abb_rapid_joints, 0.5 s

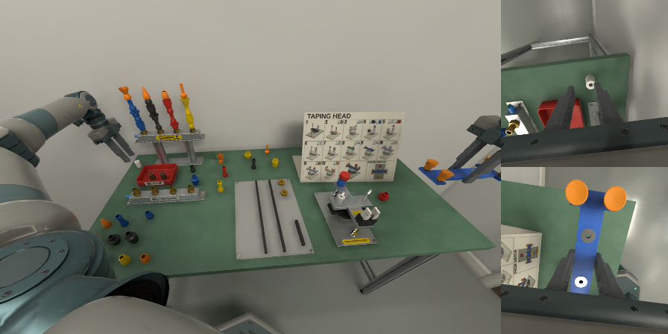R joints 95 35 -83 54 87 -100 -102, 767 -386 198, 0 0 -100, -86 -50 0, 37. L joints 74 84 -76 53 -79 87 90, 448 822 75, 10 -17 -98, 85 53 -1, 38. Torso joints 697. Base. Head 26 42. Camera 131 39 578, 67 32 -67, 44 -90 0
T_ROB_R: MoveAbsJ [95.1,35.3,-82.9,53.6,87.3,-100.2,-101.9], vmax, fine, tool0;
T_ROB_R: g_MoveTo 37.5;
T_ROB_L: MoveAbsJ [73.8,83.7,-76.1,52.6,-78.7,87.3,90.0], vmax, fine, tool0;
T_ROB_L: g_MoveTo 37.9;
Set_torso [696.6];
Set_base [0.0,0.0,0.0];
Set_head [25.9,42.0];

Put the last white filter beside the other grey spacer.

T_ROB_R: MoveAbsJ [95.2,35.3,-82.9,53.7,87.3,-100.3,-101.8], vmax, fine, tool0;
T_ROB_R: g_MoveTo 25.5;
T_ROB_L: MoveAbsJ [75.0,82.5,-77.9,51.7,-78.6,84.9,96.5], vmax, fine, tool0;
